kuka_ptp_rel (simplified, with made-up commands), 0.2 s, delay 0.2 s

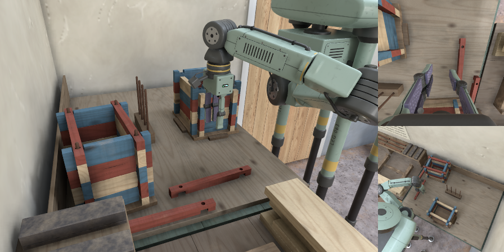R joints -79 105 59 134 -123 -101 115, 509 34 982, -1 0 -100, -4 100 0, 38. Torso joints 616. Base. Camera 843 673 1340, -32 -82 -47, -93 36 1

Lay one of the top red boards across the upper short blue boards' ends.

PTP_REL {A1 -2.13, A2 -2.77, A3 5.35, A4 -1.24, A5 5.94, A6 1.22, A7 4.80}
